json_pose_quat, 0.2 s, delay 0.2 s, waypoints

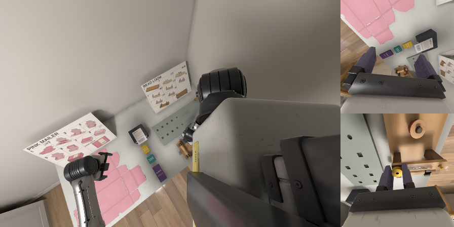R 45 -194 113, 0 0 -100, -70 72 0, 24. L 497 4 328, 0 0 -100, 0 -100 0, 94. Base. Head -86 69. Camera 164 -56 976, 2 -36 -93, -100 -7 0
{"right": {"position": [0.045, -0.194, 0.113], "rotation": [0.001, 0.375, -0.927, -0.001], "gripper": 0.024}, "left": {"position": [0.497, 0.004, 0.328], "rotation": [0.000, 1.000, 0.000, 0.000], "gripper": 0.094}, "base": [0.000, 0.000, 0.000], "head": [-1.502, 1.200]}

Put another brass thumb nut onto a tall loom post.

{"right": {"position": [0.045, -0.194, 0.112], "rotation": [0.000, 0.110, -0.994, -0.001], "gripper": 0.000}, "base": [0.000, 0.000, 0.001], "head": [-1.499, 1.200]}
